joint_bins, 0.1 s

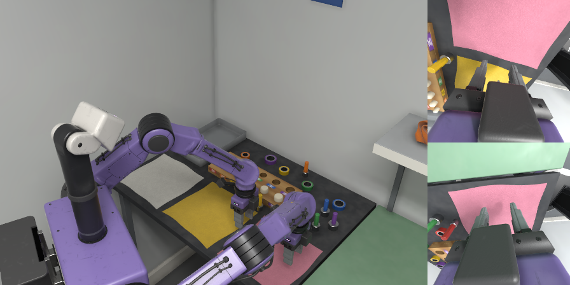R joints 113 -1 37 57 121 77 -102, 616 -63 66, 0 0 -100, -91 -41 0, 50. L joints 135 -12 6 86 20 -56 -41, 555 137 71, 0 0 -100, -91 -42 0, 50. Torso joints 688. Base. Camera -20 -801 1159, 36 74 -57, 89 -45 -2

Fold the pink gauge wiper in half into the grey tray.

127 128 128 127 128 127 132 134 124 127 129 122 127 124 127 135 128 128 128 128
